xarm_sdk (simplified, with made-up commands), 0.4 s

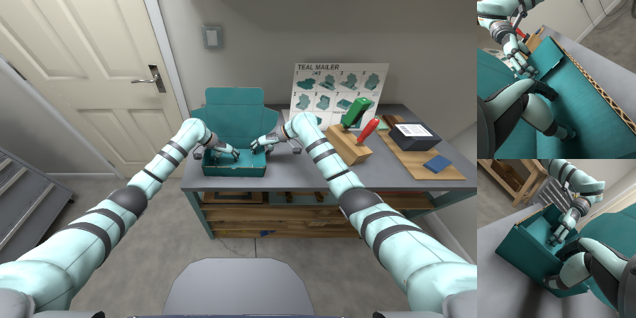R 550 -91 46, 5 15 -99, 14 98 16, 32, tips 13 19 104, 17 63 105, 3 65 104. L 535 51 14, 2 -1 -100, -15 99 -1, 65, tips 12 0 104, 17 -77 105, 4 -78 105. Base. Head 0 46. Camera 113 0 545, 63 0 -78, 0 -100 0
right.set_servo_cartesian([549.9, -90.7, 46.0, 171.0, 1.7, 171.8])
right.set_gripper_position(336)
right.move_thumb(12.5, 19.2, 103.9)
right.move_index(17.1, 62.6, 104.8)
right.move_middle(3.3, 64.8, 104.5)
left.set_servo_cartesian([534.8, 50.7, 14.0, -179.4, 0.9, -171.5])
left.set_gripper_position(684)
left.move_thumb(12.5, 0.1, 103.9)
left.move_index(17.5, -77.1, 105.2)
left.move_middle(3.6, -77.7, 104.7)
base.move(0.0, 0.0, 0.0)
head.move(0.1, 46.0)

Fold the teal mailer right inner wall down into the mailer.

right.set_servo_cartesian([551.4, -95.1, 38.1, 171.9, 6.0, 174.2])
right.set_gripper_position(235)
right.move_thumb(13.6, 24.9, 104.0)
right.move_index(17.2, 56.7, 105.0)
right.move_middle(3.3, 61.3, 104.5)
left.set_servo_cartesian([534.7, 52.5, 0.3, -180.2, 0.6, -171.6])
left.set_gripper_position(663)
left.move_thumb(12.4, -2.1, 104.0)
left.move_index(17.9, -76.9, 105.5)
left.move_middle(3.6, -77.2, 105.9)
head.move(0.2, 46.0)
